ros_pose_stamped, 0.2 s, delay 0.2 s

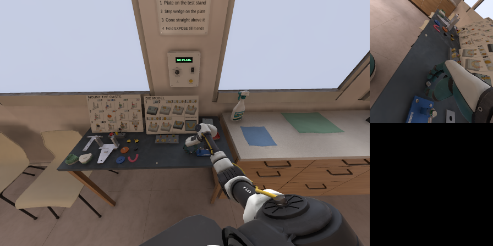R 516 -299 19, -1 0 -100, 52 86 0, 25, tips 15 27 124, 24 67 126, 6 66 125, -10 40 66, -21 40 60. Base. Head -26 41. Camera 68 -41 728, 68 -32 -66, -43 -90 0
pose: {position: {x: 0.5162, y: -0.2986, z: 0.0190}, orientation: {x: -0.269, y: -0.963, z: 0.000, w: 0.003}}
gripper: {position: 0.0246}
thumb: {thumb_x: 0.0146, thumb_y: 0.0269, thumb_z: 0.1241}
index: {index_x: 0.0241, index_y: 0.0667, index_z: 0.1255}
middle: {middle_x: 0.0063, middle_y: 0.0664, middle_z: 0.1252}
ring: {ring_x: -0.0101, ring_y: 0.0400, ring_z: 0.0662}
little: {little_x: -0.0212, little_y: 0.0395, little_z: 0.0596}
base: {forward: 0.0000, left: 0.0000, turn_left: 0.000}
head: {pan: -0.446, tilt: 0.712}

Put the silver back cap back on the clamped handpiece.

pose: {position: {x: 0.5155, y: -0.2989, z: 0.0135}, orientation: {x: -0.269, y: -0.963, z: 0.000, w: 0.002}}
gripper: {position: 0.0243}
thumb: {thumb_x: 0.0146, thumb_y: 0.0271, thumb_z: 0.1241}
index: {index_x: 0.0231, index_y: 0.0666, index_z: 0.1255}
middle: {middle_x: 0.0063, middle_y: 0.0661, middle_z: 0.1251}
ring: {ring_x: -0.0102, ring_y: 0.0400, ring_z: 0.0661}
little: {little_x: -0.0209, little_y: 0.0395, little_z: 0.0598}
base: {forward: 0.0001, left: -0.0001, turn_left: 0.000}
head: {pan: -0.444, tilt: 0.711}
